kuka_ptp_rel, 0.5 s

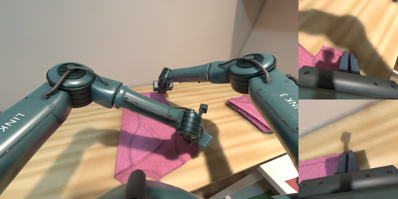R joints 100 15 -125 63 -98 43 -121, 698 -136 797, 58 -1 -82, -1 -100 1, 5. L joints 97 -12 -109 95 62 -47 65, 350 -237 797, 28 -51 -81, -86 -51 2, 4. Torso joints 264. Base. Camera 114 -8 1204, 78 -7 -62, -9 -100 0

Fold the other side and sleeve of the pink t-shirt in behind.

R: PTP_REL {A1 -0.17, A2 -0.32, A3 0.13, A4 -0.48, A5 0.16, A6 0.09, A7 -0.21}
R: GRIP(6.8)
L: PTP_REL {A1 -0.03, A2 0.08, A3 -0.01, A4 -0.13, A5 0.11, A6 0.09, A7 -0.23}
L: GRIP(6.3)
